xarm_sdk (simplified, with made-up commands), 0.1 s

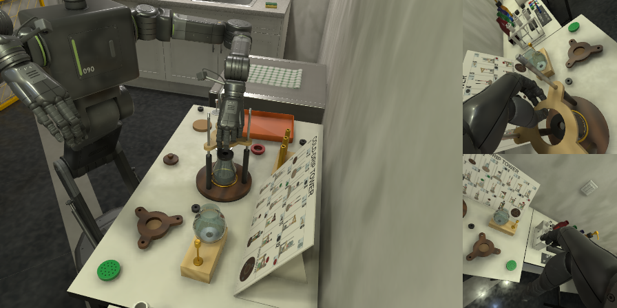R 399 -269 408, 0 0 -100, 97 26 0, 96, tips 15 -12 123, 21 106 124, 4 106 125, -13 107 122, -28 104 102. L 474 149 205, -7 4 -100, -60 80 7, 11, tips 16 -37 124, 23 -64 125, 4 -62 122, -10 -40 66, -21 -39 60. Base. Camera 1048 -465 803, -52 60 -61, 73 68 4
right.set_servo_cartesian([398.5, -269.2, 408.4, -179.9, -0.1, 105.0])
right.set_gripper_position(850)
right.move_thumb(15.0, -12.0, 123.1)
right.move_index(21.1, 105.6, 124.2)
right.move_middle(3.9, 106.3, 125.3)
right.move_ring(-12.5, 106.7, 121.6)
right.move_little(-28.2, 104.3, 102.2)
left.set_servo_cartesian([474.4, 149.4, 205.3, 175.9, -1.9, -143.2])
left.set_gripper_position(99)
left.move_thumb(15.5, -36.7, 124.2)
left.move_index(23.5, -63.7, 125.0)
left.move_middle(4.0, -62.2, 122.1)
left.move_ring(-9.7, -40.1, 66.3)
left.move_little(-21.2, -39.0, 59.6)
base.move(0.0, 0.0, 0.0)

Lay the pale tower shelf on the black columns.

right.set_servo_cartesian([398.2, -269.3, 408.6, -180.0, -0.1, 105.0])
left.set_servo_cartesian([474.5, 149.4, 181.2, 175.9, -2.0, -143.2])
left.set_gripper_position(0)
left.move_thumb(16.0, -49.4, 120.0)
left.move_index(22.7, -57.9, 123.4)
left.move_middle(4.3, -57.1, 120.0)
left.move_ring(-9.8, -40.2, 66.9)
left.move_little(-21.0, -39.0, 60.2)
base.move(0.0, -0.1, 0.0)
